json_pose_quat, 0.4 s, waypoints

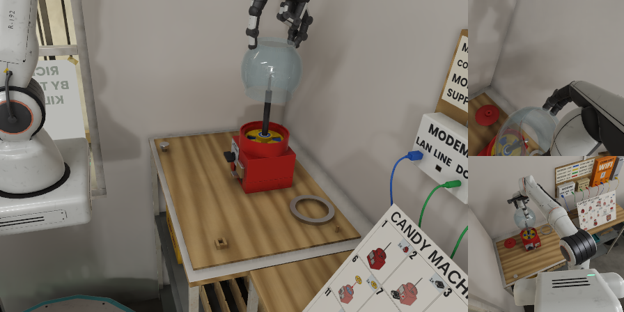R 672 88 429, -2 -1 -100, 98 18 -2, 101, tips 22 6 177, 34 128 178, 9 129 178, -15 61 79, -31 60 72. Base. Camera 248 -882 701, 28 81 -51, 95 -30 5
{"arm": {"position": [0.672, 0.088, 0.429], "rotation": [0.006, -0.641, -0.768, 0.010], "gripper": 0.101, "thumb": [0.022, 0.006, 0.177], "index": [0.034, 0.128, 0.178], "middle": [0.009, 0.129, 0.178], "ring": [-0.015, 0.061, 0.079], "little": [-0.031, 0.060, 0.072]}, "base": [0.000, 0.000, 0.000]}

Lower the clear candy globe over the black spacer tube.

{"arm": {"position": [0.679, 0.090, 0.343], "rotation": [0.026, -0.640, -0.767, 0.035], "gripper": 0.087, "thumb": [0.024, 0.036, 0.176], "index": [0.033, 0.114, 0.179], "middle": [0.009, 0.114, 0.177], "little": [-0.031, 0.059, 0.072]}}
